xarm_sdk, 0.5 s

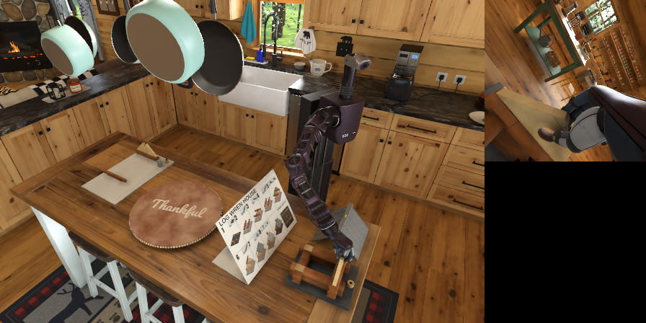R 582 -460 1073, 28 -19 -94, 82 56 13, 10, tips 13 29 104, 20 52 105, 5 52 105, -9 36 47, -18 35 43. Base. Camera 1045 -1139 2043, -72 40 -58, 49 87 -1
arm.set_servo_cartesian([581.6, -459.5, 1073.3, 172.0, 18.2, 121.8])
arm.set_gripper_position(110)
arm.move_thumb(12.6, 28.6, 104.3)
arm.move_index(19.9, 51.5, 104.6)
arm.move_middle(5.0, 51.8, 104.7)
arm.move_ring(-8.8, 35.8, 46.8)
arm.move_little(-18.3, 34.9, 43.0)
base.move(0.0, 0.0, 0.0)

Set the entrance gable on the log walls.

arm.set_servo_cartesian([581.5, -459.6, 1072.1, 172.1, 18.1, 121.9])
arm.set_gripper_position(292)
arm.move_thumb(12.5, 19.3, 104.4)
arm.move_index(20.2, 60.1, 104.8)
arm.move_middle(5.0, 59.3, 104.9)
arm.move_ring(-8.3, 33.3, 50.9)
arm.move_little(-18.3, 33.9, 46.0)
base.move(-0.1, -0.1, 0.0)
